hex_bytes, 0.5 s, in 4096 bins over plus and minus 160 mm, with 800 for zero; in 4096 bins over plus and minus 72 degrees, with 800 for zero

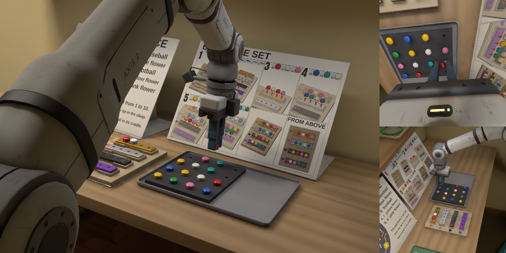R 86 350 959, 0 100 0, 49 0 87, 17. Camera 419, 2 31 95, 100 -8 0

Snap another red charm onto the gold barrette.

D217197D7800800800FFF
